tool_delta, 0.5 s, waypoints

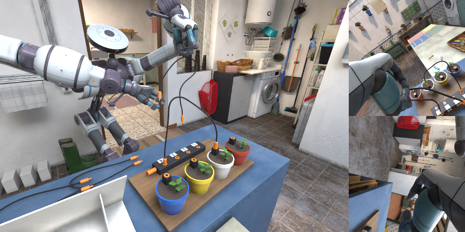R -57 274 770, 83 47 -31, 35 1 94, 17, tips 24 32 133, 26 84 135, 9 55 92. L 50 47 704, 11 98 -14, -58 18 80, 0, tips 24 -48 134, 28 -64 136, 9 -56 79. Base. Camera 455, 0 39 92, 100 0 0

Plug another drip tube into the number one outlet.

R500500500500501500501t500500500i500500500m500500499 L500500500501500501501t504477485i505521484m500500500 B500500500
